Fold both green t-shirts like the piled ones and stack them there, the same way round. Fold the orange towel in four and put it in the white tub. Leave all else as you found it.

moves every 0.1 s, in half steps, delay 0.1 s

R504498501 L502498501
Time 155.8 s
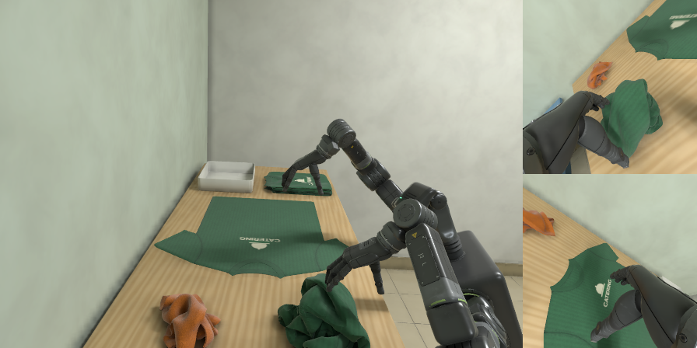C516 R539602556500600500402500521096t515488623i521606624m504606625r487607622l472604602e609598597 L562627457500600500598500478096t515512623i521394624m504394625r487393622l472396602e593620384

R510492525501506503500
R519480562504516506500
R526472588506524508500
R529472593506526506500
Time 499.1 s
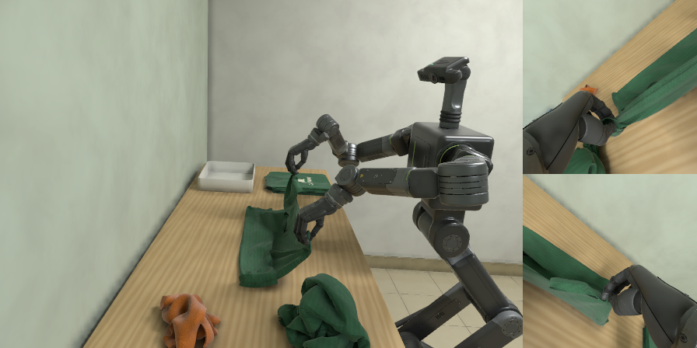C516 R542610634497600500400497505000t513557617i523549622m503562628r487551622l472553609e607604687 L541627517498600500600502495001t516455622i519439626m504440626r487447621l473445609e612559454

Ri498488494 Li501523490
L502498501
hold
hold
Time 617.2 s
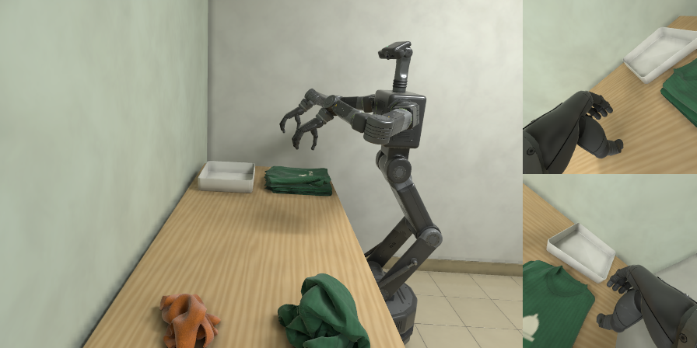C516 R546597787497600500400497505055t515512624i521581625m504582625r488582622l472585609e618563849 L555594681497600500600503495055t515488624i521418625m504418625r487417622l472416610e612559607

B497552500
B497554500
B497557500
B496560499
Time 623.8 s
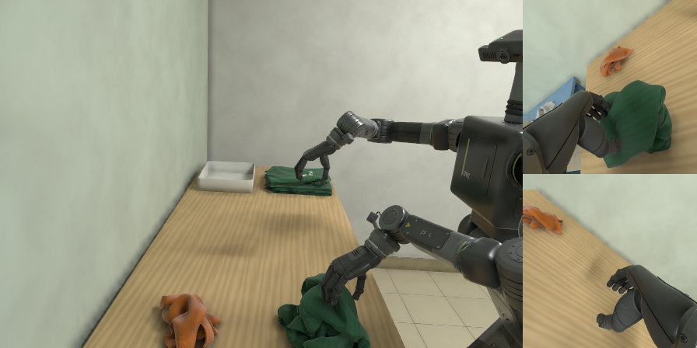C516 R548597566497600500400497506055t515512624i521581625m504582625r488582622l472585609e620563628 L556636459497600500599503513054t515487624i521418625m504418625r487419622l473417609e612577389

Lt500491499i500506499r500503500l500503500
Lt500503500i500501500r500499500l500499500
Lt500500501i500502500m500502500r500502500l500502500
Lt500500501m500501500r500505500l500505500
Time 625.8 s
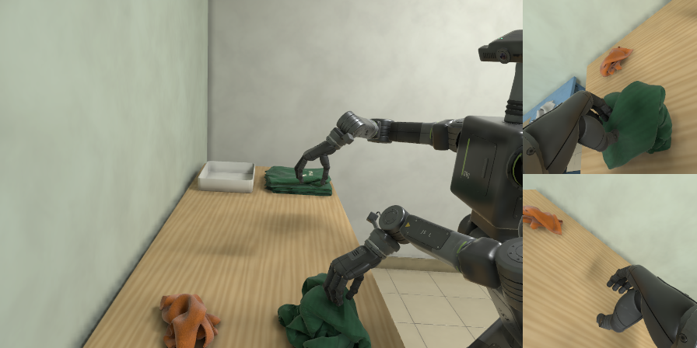C516 R548597566497600500400497506055t515512624i521581625m504582625r488582622l472585609e620563628 L556636459497600500599503513017t516466623i521436624m504432625r488435622l472433609e612577389

Lt499507502i500498501r500499500l500499500
Lt500501500i500500501r500502500l500502500
Lt500502501i500500501m500502500
Li500502500m500504500
hold
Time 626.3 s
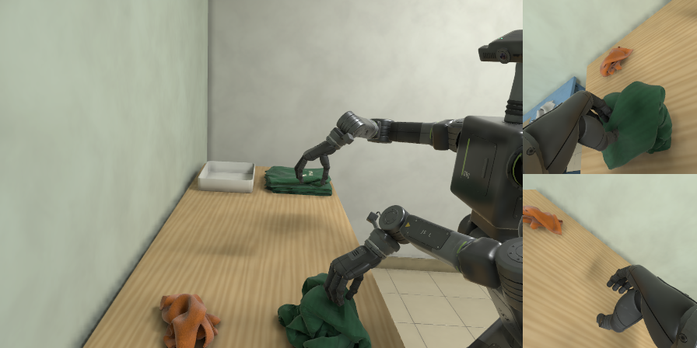C516 R548597566497600500400497506055t515512624i521581625m504582625r488582622l472585609e620563628 L556636459497600500599503513019t515469624i521435626m504433625r488437622l472435609e612577389

Lt501491498i500506499m500501500r500504500l500504500
Lt500499500i500502500m500501500r500502500l500502500
Lt500497499r500504500l500504500
Lt501489496i500506498m500505499r500503500l500503500
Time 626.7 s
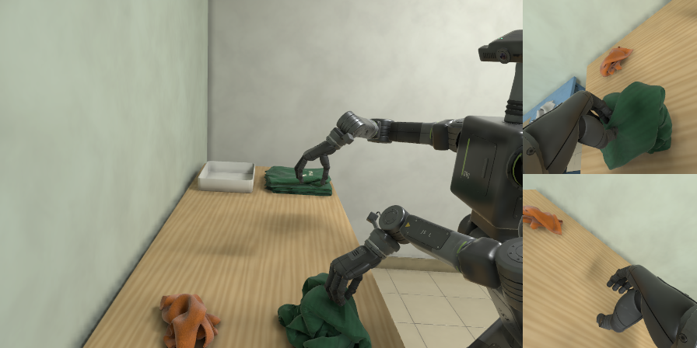C516 R548597566497600500400497506055t515512624i521581625m504582625r488582622l472585609e620563628 L556636459497600500599503513012t516465624i521440625m504437625r488440622l472438609e612577389

Lt502477491i500512496m500507498
Lt503474488i499515494m500508497
Lt503473486i499515493m500508496r500502500l500501500
Lt503473486i499517493m500508497l500502500
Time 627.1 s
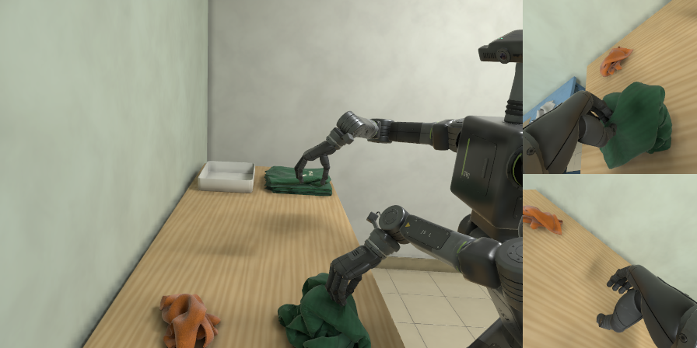C516 R548597566497600500400497506055t515512624i521581625m504582625r488582622l472585609e620563628 L556636459497600500599503513001t516458621i521442624m504441624r488442622l472441609e612577389

Lt504473485
Lt504473485i499519492m501509497r500502500
Lt504472485i498520492r500502500l501502500
Lt503472484
Li499521491m500509496
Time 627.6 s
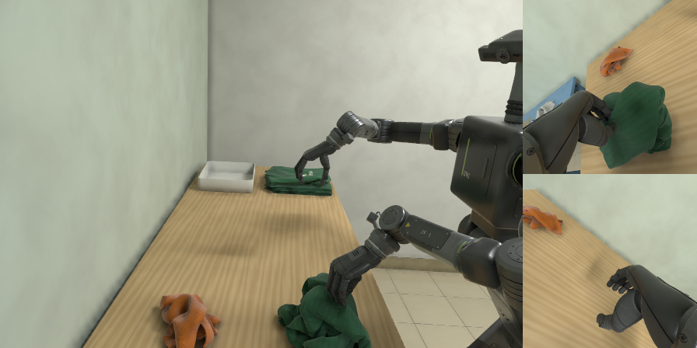C516 R548597566497600500400497506055t515512624i521581625m504582625r488582622l472585609e620563628 L556636459497600500599503513000t516456622i521441625m505442624r488445622l472443609e612577389

Lt504471484m500510496r500501500l500501500
hold
Lr500501500l500501500
Li497521491r500501500
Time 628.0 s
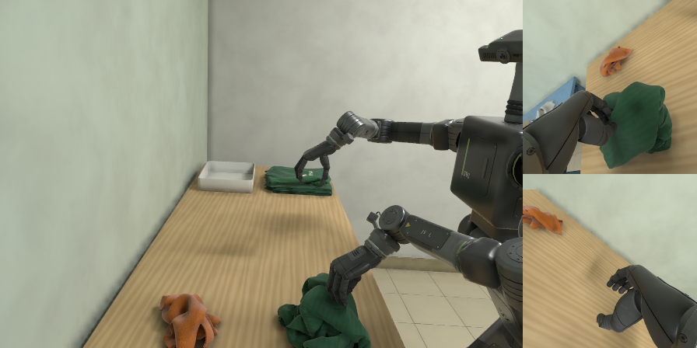C516 R548597566497600500400497506055t515512624i521581625m504582625r488582622l472585609e620563628 L556636459497600500599503513000t517456622i523441625m504442625r488446622l473444609e612577389

hold
Lt502470483m500511495l500501500
L502496501i491518492m500509496r500501500
L501468503499504502500i490516493l500501500
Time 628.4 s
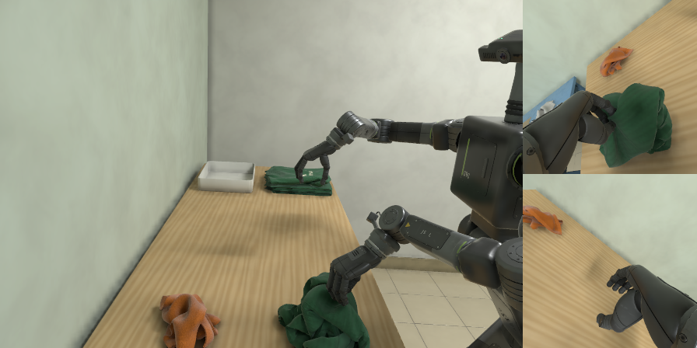C516 R548597566497600500400497506055t515512624i521581625m504582625r488582622l472585609e620563628 L556636459497600499599503513000t517452621i530445624m504444624r488447622l473445609e612577389

L502430507501508504500i491517493r500501500l500501500e497468490
L502408507500510506500t505475485i494519491r500501500e495458490
L501404509500510506500i495520491m501510496
L501406509500508506500r500501500
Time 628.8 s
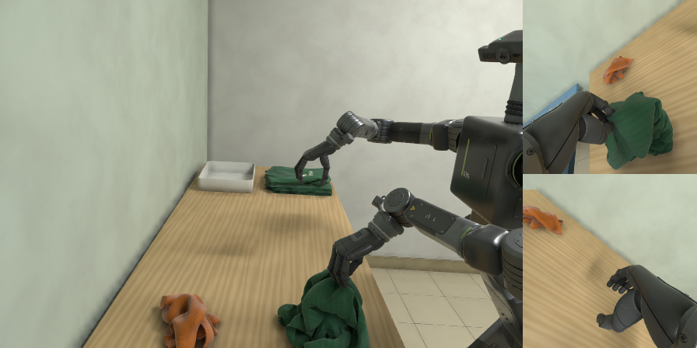C516 R548597566497600500400497506055t515512624i521581625m504582625r488582622l472585609e620563628 L555622460494600500600506507000t514451620i525444625m503444624r488448622l473446609e611572388

L499406508500508506500i496521491
L501408509500510506500t510475485i501523490l500501500
L501406509500510506500
L501406509500510506500t508474485m502511495r500501500e494458498
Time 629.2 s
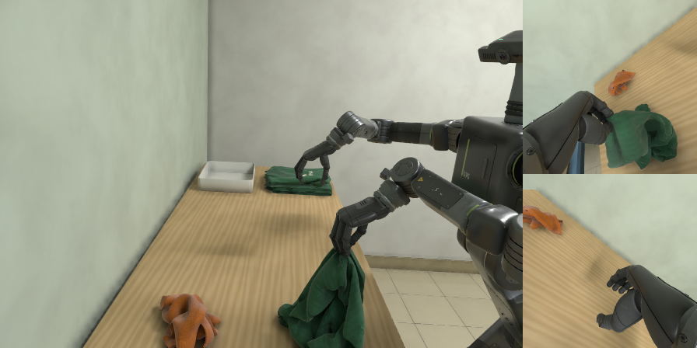C516 R548597566497600500400497506055t515512624i521581625m504582625r488582622l472585609e620563628 L555602462489599500599511501000t512452620i522443626m503443625r488449622l473447609e611565387

L501404509500510506500
L500408517501510509500
L498414529502512513500
L496414535503512516500m502512494
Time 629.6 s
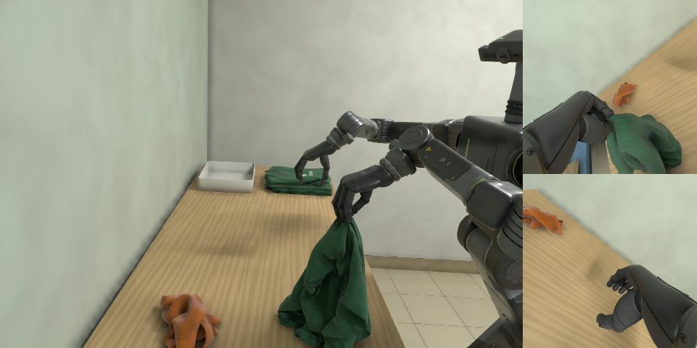C516 R548597566497600500400497506055t515512624i521581625m504582625r488582622l472585609e620563628 L554583465483599502598517494000t512451620i522443626m503443626r488450622l473447609e609557387

L496414535502512518500
L496416535504512518500e480468516
L496416535504512518500e483466519
L496416535505512517500e482468521
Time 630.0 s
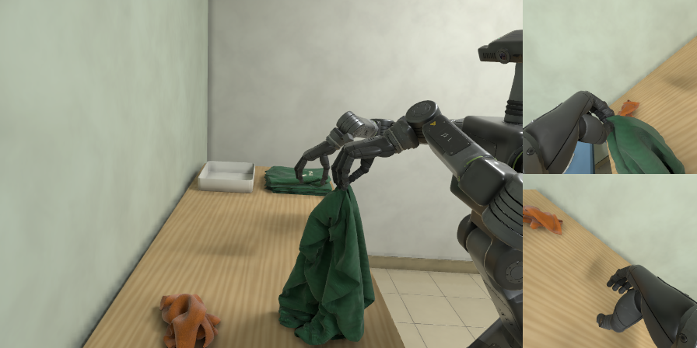C516 R548597566497600500400497506055t515512624i521581625m504582625r488582622l472585609e620563628 L553568472473596505595528486000t512451620i522443626m503443626r488450622l473447609e604551391

L496416535503512516500e482468521
L496416535502512518500
L498414535504512518500
L496414535504512518500
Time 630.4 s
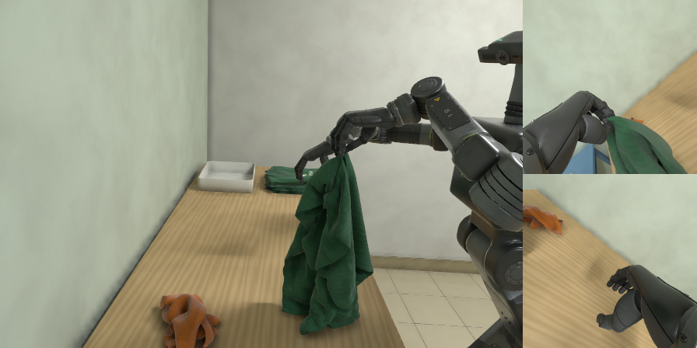C516 R548597566497600500400497506055t515512624i521581625m504582625r488582622l472585609e620564628 L551551479462592510590539479000t512451620i522443626m503442626r488450622l473447609e601544396

L497416533504512518500
L496418535506510519500
L496420535508510520500
L498420535508510520500
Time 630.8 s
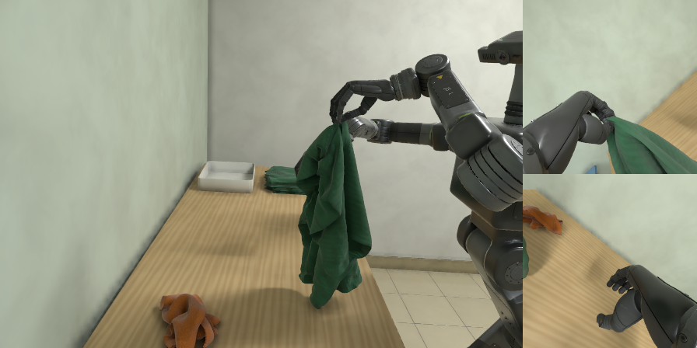C516 R548597566497600500400497506055t515512624i521581625m504582625r488582622l472585609e620564628 L549531488450585517581553473000t512451620i522443626m504442626r488450622l473447609e597538401

L498420535508510520500e490472522
L498418535510510520500e491470525
L496418535510508520500
L496420535508508520500
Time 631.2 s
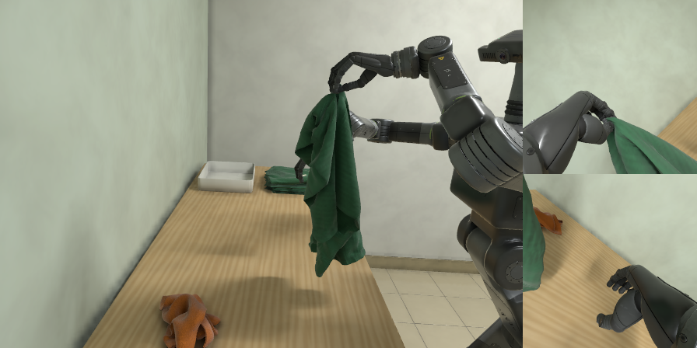C516 R548597566497600500400497506055t515512624i521581625m504582625r488582622l472585609e620563628 L548516495442577525572563471000t512451620i522443626m504442626r488450622l473447609e595533406

L496420535508510520500
L496420535510510520500
L497422533510510520500
L501446522505506515500
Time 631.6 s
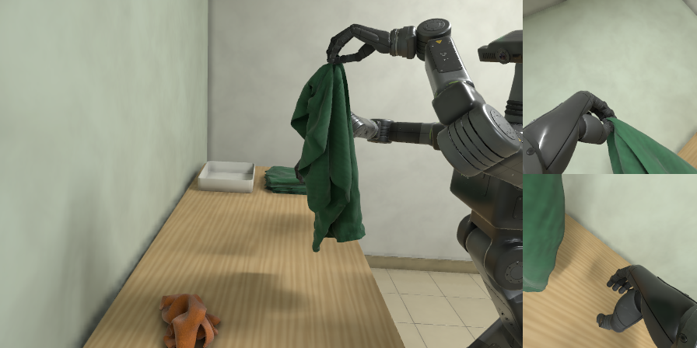C516 R548597567497600500400497506055t515512624i521581625m504582625r488582622l472585609e620563628 L546497504432565534559576471000t512451620i522443626m504442626r488450622l473447609e592528413

L504476508
L503494499
hold
hold
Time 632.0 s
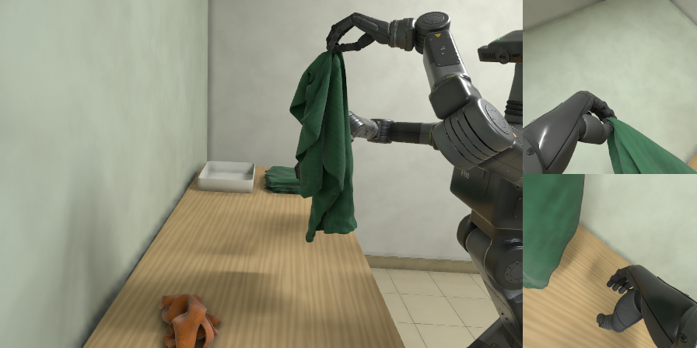C516 R548597567497600500400497506055t515512624i521581625m504582625r488582622l472585609e620563628 L546492507430562536555579471000t512451620i522443626m504442626r488450622l473447609e591526416

hold
hold
hold
hold
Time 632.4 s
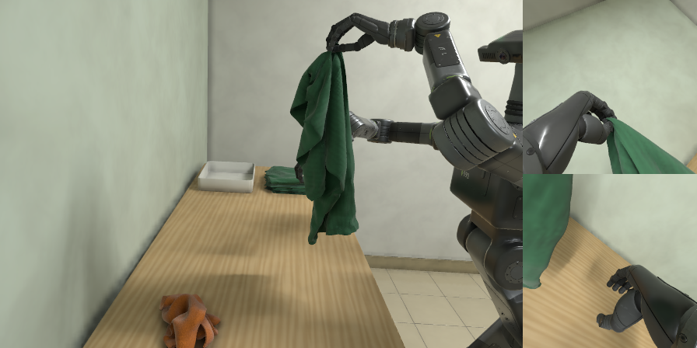C516 R548597567497600500400497506055t515512624i521581625m504582625r488582622l472585609e620563628 L546492507430562536555579471000t512451620i522443626m504442626r488450622l473447609e591526416

hold
hold
hold
hold
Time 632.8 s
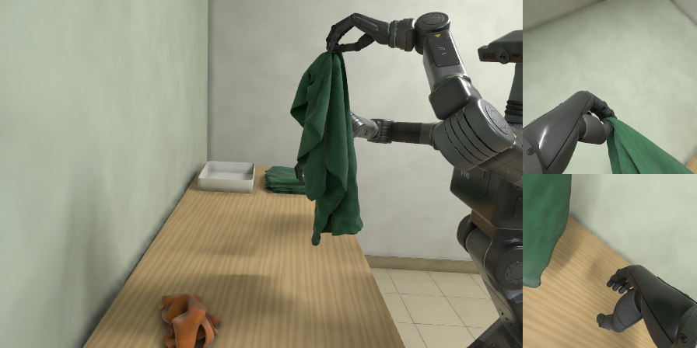C516 R548597567497600500400497506055t515512624i521581625m504582625r488582622l472585609e620563628 L546492507430562536555579471000t512451620i522443626m504442626r488450622l473447609e591526416

hold
hold
hold
hold
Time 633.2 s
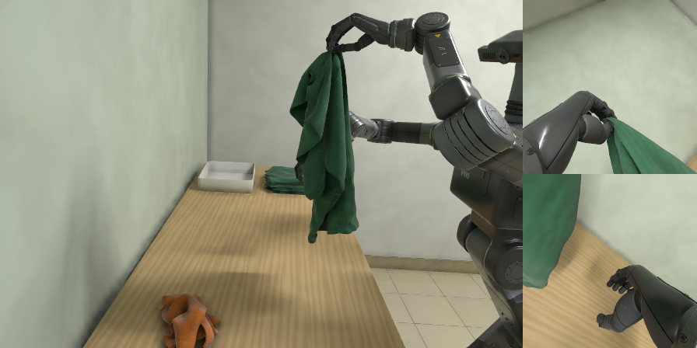C516 R548597567497600500400497506055t515512624i521581625m504582625r488582622l472585609e620563628 L546492507430562536555579471000t512451620i522443626m504442626r488450622l473447609e591526416

hold
hold
hold
hold
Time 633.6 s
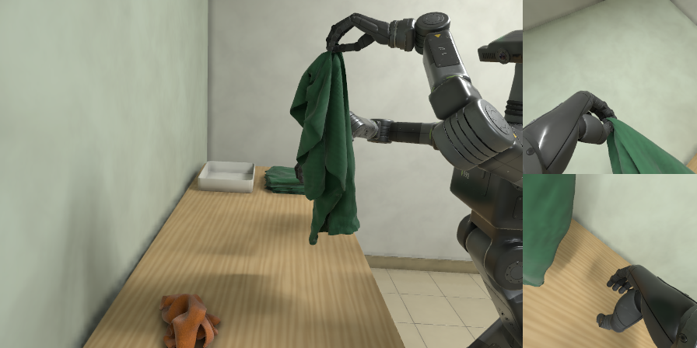C516 R548597567497600500400497506055t515512624i521581625m504582625r488582622l472585609e620563628 L546492507430562536555579471000t512451620i522443626m504442626r488450622l473447609e591526416

hold
hold
hold
hold
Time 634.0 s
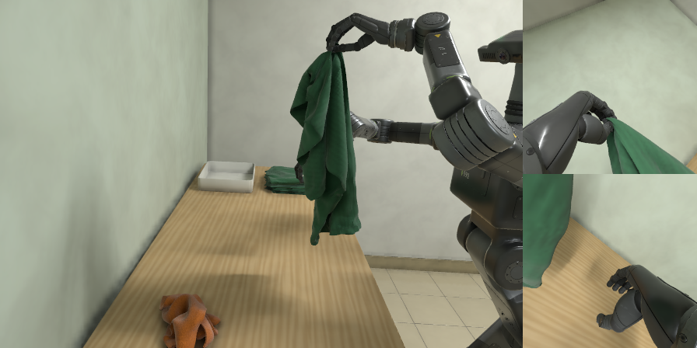C516 R548597567497600500400497506055t515512624i521581625m504582625r488582622l472585609e620563628 L546492507430562536555579471000t512451620i522443626m504442626r488450622l473447609e591526416

hold
hold
hold
hold
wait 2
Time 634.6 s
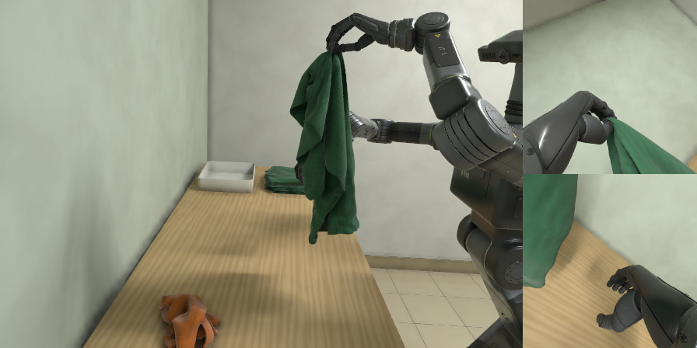C516 R548597567497600500400497506055t515512624i521581625m504582625r488582622l472585609e620563628 L546492507430562536555579471000t512451620i522443626m504442626r488450622l473447609e591526416

hold
hold
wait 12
R510504495486504504500t500499500i500502500m500502500r500502500l500501500
R519510490473508510500t500498500i500503500l500502500
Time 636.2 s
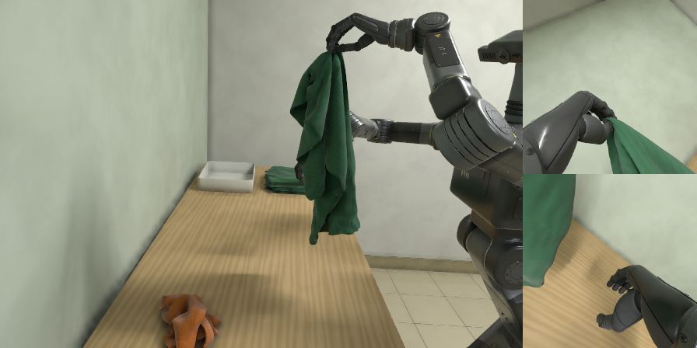C516 R548597566497600499400497507055t515512624i521582625m504582625r488582622l472585609e620563628 L546492507430562536555579471000t512451620i522443626m504442626r488450622l473447609e591526416

R523514489466510512500t500497500i500503500m500503500r500503500l500502500
R523514489466510512500l500502500
R523514489467510510500t500497500i500503500m500503500r500503500l501501500
R522514486467510510500i500502500l500502500
